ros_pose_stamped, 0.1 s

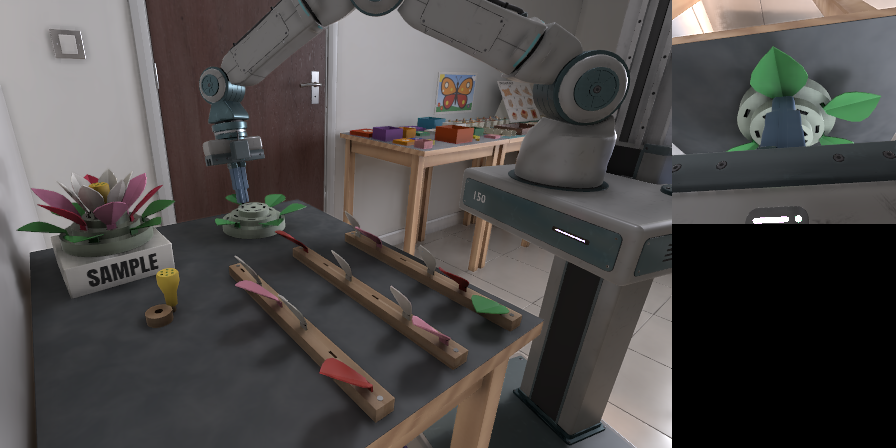R 596 -294 830, -8 24 -97, -97 -24 2, 0. Base. Camera 700 497 1080, -35 -86 -37, -93 36 2
pose: {position: {x: 0.5963, y: -0.2937, z: 0.8297}, orientation: {x: -0.782, y: 0.611, z: 0.104, w: 0.071}}
gripper: {position: 0.0000}
base: {forward: 0.0000, left: 0.0000, turn_left: 0.000}

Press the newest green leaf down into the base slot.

pose: {position: {x: 0.5955, y: -0.2907, z: 0.8236}, orientation: {x: -0.782, y: 0.611, z: 0.103, w: 0.071}}
gripper: {position: 0.0003}
